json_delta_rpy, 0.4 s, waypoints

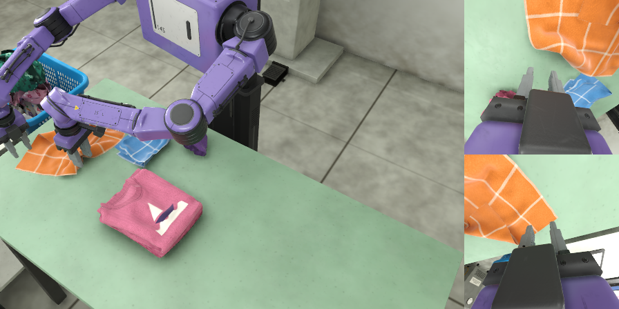R 602 -217 864, 0 0 -100, 100 -1 0, 34. L 504 -37 877, 0 -1 -100, -95 -32 0, 33. Base. Camera 815 829 1835, -48 -43 -76, -66 75 0

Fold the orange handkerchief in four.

{"right": {"position": {"x": 2.0, "y": -4.7, "z": -20.2}, "rotation": {"roll": -0.2, "pitch": 0.0, "yaw": 16.4}}, "left": {"position": {"x": -0.5, "y": 0.0, "z": -0.2}, "rotation": {"roll": 0.1, "pitch": -0.1, "yaw": 0.2}}, "base": {"forward": 0.0, "left": 0.0, "turn_left": -0.1}}
